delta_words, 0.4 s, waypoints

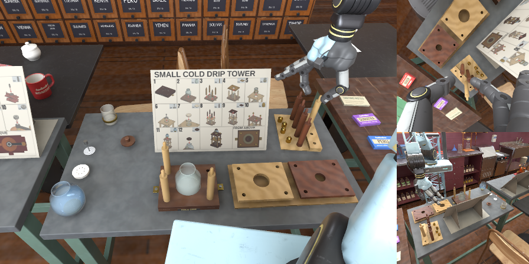R 366 488 656, -1 100 -1, -69 0 72, 33, tips 0 -29 176, 30 122 159, 0 27 178, -30 124 157. Camera 765, 0 71 70, 100 -1 0

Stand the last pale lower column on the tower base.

R right 72 down 23 away 98 cw 3 close 1t500500500i500504496m500500500r500500500
